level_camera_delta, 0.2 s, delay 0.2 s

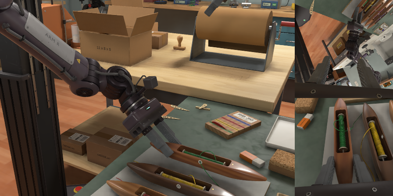R 60 396 639, 66 64 -39, -51 0 -86, 34. L 191 105 935, -60 63 -50, 16 -52 -84, 50. Camera 1245, 0 39 92, 100 -1 0

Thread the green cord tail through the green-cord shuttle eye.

R497519502500500500490 L500500500
